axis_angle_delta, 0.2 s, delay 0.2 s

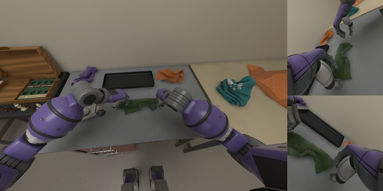R 413 -121 866, 0 0 -100, 100 4 0, 25, tips 15 27 124, 21 66 125, 4 67 125, -13 68 122. L 411 89 877, 0 0 -100, -62 78 0, 30, tips 15 -24 124, 23 -70 125, 6 -69 125, -10 -40 66. Base. Head -5 55. Camera 143 -6 1341, 57 -5 -82, -9 -100 0

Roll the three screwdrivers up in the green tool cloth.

right position: 0.4 1.5 -1.3; rotation: -0.01 0.00 -1.00 6.1; gripper: 2.4; thumb: 0.0 0.0 0.0; index: 0.0 0.1 0.0; middle: 0.0 0.0 0.0; ring: 0.0 0.0 0.0
left position: -0.2 -1.5 -1.5; rotation: 0.00 0.00 -1.00 11.2; gripper: 3.0; thumb: 0.0 -0.1 0.1; index: 0.0 0.1 0.0; middle: 0.0 0.0 0.0; ring: 0.0 0.0 0.0
